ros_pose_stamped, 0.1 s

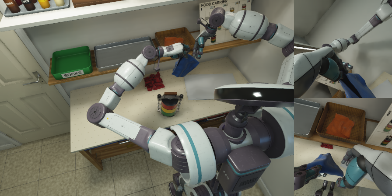R 635 -134 1274, -54 33 -78, 78 -16 -61, 60, tips 21 18 153, 30 97 154, 6 100 155. L 616 -37 1316, 18 -75 -63, 20 66 -73, 0, tips 15 -50 153, 33 -56 153, 5 -67 157. Base. Camera -142 396 2036, 57 -13 -81, -25 -97 -2
right_pose: {position: {x: 0.6345, y: -0.1336, z: 1.2739}, orientation: {x: -0.753, y: -0.568, z: 0.121, w: 0.311}}
right_gripper: {position: 0.0599}
right_thumb: {thumb_x: 0.0214, thumb_y: 0.0184, thumb_z: 0.1535}
right_index: {index_x: 0.0299, index_y: 0.0972, index_z: 0.1545}
right_middle: {middle_x: 0.0057, middle_y: 0.1002, middle_z: 0.1547}
left_pose: {position: {x: 0.6163, y: -0.0368, z: 1.3158}, orientation: {x: 0.053, y: 0.902, z: -0.410, w: 0.122}}
left_gripper: {position: 0.0000}
left_thumb: {thumb_x: 0.0146, thumb_y: -0.0501, thumb_z: 0.1530}
left_index: {index_x: 0.0329, index_y: -0.0556, index_z: 0.1526}
left_middle: {middle_x: 0.0052, middle_y: -0.0672, middle_z: 0.1569}
base: {forward: 0.0000, left: 0.0000, turn_left: 0.000}

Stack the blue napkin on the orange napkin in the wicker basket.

right_pose: {position: {x: 0.6347, y: -0.1340, z: 1.2684}, orientation: {x: -0.754, y: -0.553, z: 0.137, w: 0.327}}
right_gripper: {position: 0.0619}
right_thumb: {thumb_x: 0.0216, thumb_y: 0.0167, thumb_z: 0.1531}
right_index: {index_x: 0.0299, index_y: 0.0990, index_z: 0.1545}
right_middle: {middle_x: 0.0057, middle_y: 0.0994, middle_z: 0.1543}
left_pose: {position: {x: 0.6161, y: -0.0367, z: 1.3161}, orientation: {x: 0.054, y: 0.902, z: -0.411, w: 0.123}}
left_thumb: {thumb_x: 0.0241, thumb_y: -0.0781, thumb_z: 0.1420}
left_index: {index_x: 0.0286, index_y: -0.0444, index_z: 0.1475}
left_middle: {middle_x: 0.0066, middle_y: -0.0530, middle_z: 0.1499}
base: {forward: -0.0002, left: 0.0000, turn_left: 0.000}
